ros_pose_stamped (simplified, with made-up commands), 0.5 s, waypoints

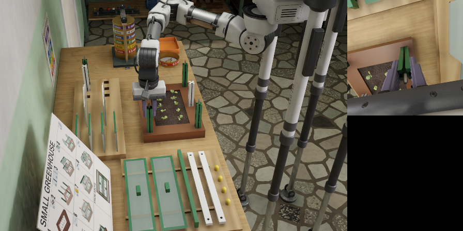R 659 139 121, 1 0 -100, 100 -1 1, 20. Base. Camera 779 1312 1013, -14 -78 -61, -99 17 1
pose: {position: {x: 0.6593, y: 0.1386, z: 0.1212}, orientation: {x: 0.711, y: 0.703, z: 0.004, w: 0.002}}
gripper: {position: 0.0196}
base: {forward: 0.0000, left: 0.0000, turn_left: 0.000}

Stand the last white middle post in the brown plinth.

pose: {position: {x: 0.6602, y: 0.1392, z: 0.1235}, orientation: {x: 0.711, y: 0.703, z: 0.004, w: 0.006}}
gripper: {position: 0.0336}
base: {forward: -0.0006, left: -0.0001, turn_left: 0.000}
